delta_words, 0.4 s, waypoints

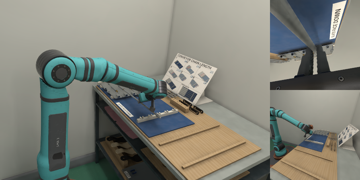R 76 605 1202, -37 67 65, -87 0 -50, 9. Camera 705, 3 40 91, 100 -7 0

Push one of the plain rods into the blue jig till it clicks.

R left 18 down 36 near 48 tipaway 0 close 9
